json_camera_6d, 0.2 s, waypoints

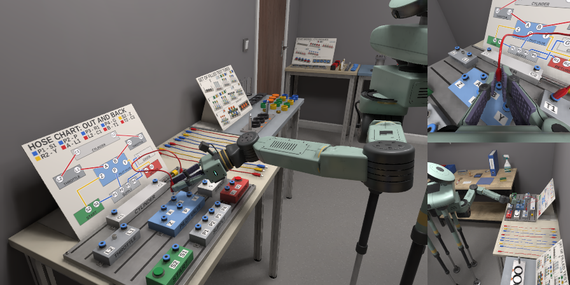R -107 127 911, -88 46 7, -13 -39 91, 11. Base. Camera 579, -3 -92 -40
{"arm": {"position": [-0.107, 0.127, 0.911], "rotation": [-0.451, -0.795, -0.405, -0.130, -0.390, 0.912], "gripper": 0.011}, "base": [0.000, 0.000, 0.000]}

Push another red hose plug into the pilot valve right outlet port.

{"arm": {"position": [-0.107, 0.127, 0.911], "rotation": [-0.451, -0.795, -0.405, -0.131, -0.390, 0.912], "gripper": 0.000}, "base": [0.000, -0.001, 0.001]}
